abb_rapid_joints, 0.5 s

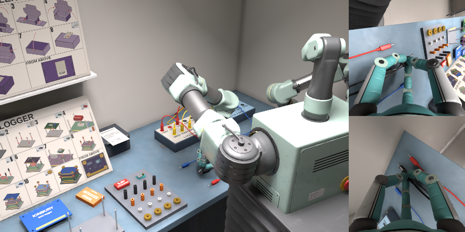R joints 100 47 -123 111 102 -119 5, 488 -411 67, 16 -64 -75, -18 73 -66, 4, tips 0 -6 143, 11 3 146, -11 3 145. L joints 103 0 -127 91 158 -113 57, 381 102 68, -36 56 -75, -41 63 66, 4, tips 0 7 143, 11 -3 144, -11 -3 145. Torso joints 368. Base. Camera -603 701 910, 78 -38 -49, -44 -90 0
T_ROB_R: MoveAbsJ [100.1,46.7,-123.3,111.4,101.7,-119.2,4.9], vmax, fine, tool0;
T_ROB_R: g_MoveTo 3.7;
T_ROB_R: Set_thumb [0.0,-6.1,143.1];
T_ROB_R: Set_index [11.2,2.9,145.7];
T_ROB_R: Set_middle [-11.4,3.2,145.3];
T_ROB_L: MoveAbsJ [102.7,0.3,-126.8,91.3,157.9,-113.1,57.2], vmax, fine, tool0;
T_ROB_L: g_MoveTo 4.2;
T_ROB_L: Set_thumb [0.0,6.8,143.2];
T_ROB_L: Set_index [11.3,-2.8,144.1];
T_ROB_L: Set_middle [-11.5,-2.9,144.9];
Set_torso [368.1];
Set_base [0.0,0.0,0.0];

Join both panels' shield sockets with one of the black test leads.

T_ROB_R: MoveAbsJ [100.4,46.6,-123.3,111.5,102.0,-119.3,4.9], vmax, fine, tool0;
T_ROB_R: g_MoveTo 0.0;
T_ROB_R: Set_thumb [0.0,-1.4,140.4];
T_ROB_R: Set_index [-5.1,-2.4,136.4];
T_ROB_R: Set_middle [3.9,-2.5,136.2];
T_ROB_L: g_MoveTo 0.0;
T_ROB_L: Set_thumb [0.0,4.8,142.8];
T_ROB_L: Set_index [-4.7,-0.8,136.1];
T_ROB_L: Set_middle [7.0,1.6,134.4];
